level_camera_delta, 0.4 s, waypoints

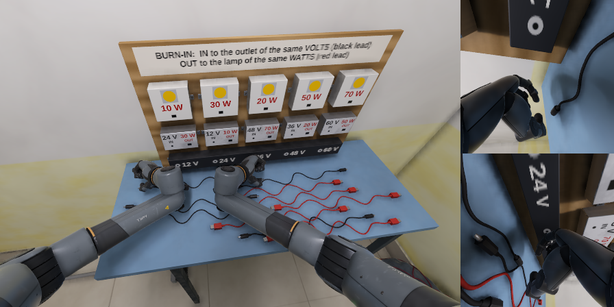R 120 622 492, 70 71 9, 7 -19 98, 21, tips 17 17 108, 26 66 109, 6 44 75, -13 40 67. L -339 624 460, -70 71 -9, 32 20 -93, 12, tips 17 -26 108, 26 -66 109, 6 -44 75, -13 -40 67. Base. Camera 671, 0 72 70, 100 0 0

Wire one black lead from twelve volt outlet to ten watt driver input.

R500500500500500500492t500508499i500500500m500500500r500500499 L500500500500500500501t500500500i500499500m500500501r500500500
